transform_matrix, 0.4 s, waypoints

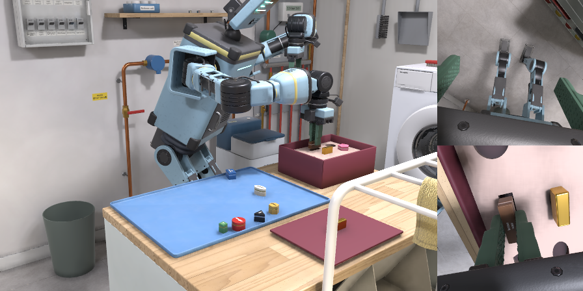R 516 -255 100, 0 0 -100, 84 -54 0, 14. L 342 129 271, 0 0 -100, 0 -100 0, 110. Base. Camera 792 -1782 535, -37 88 -29, 92 39 0
right matrix: 0.538 0.843 0.000 0.516 0.843 -0.538 -0.001 -0.255 -0.001 0.000 -1.000 0.100; gripper: 0.014
left matrix: 1.000 0.001 0.000 0.342 0.001 -1.000 0.000 0.129 0.000 0.000 -1.000 0.271; gripper: 0.110
base: 0.000 0.000 0.000

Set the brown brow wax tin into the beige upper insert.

right matrix: 0.538 0.843 0.000 0.516 0.843 -0.538 -0.001 -0.255 -0.001 0.001 -1.000 0.089; gripper: 0.009
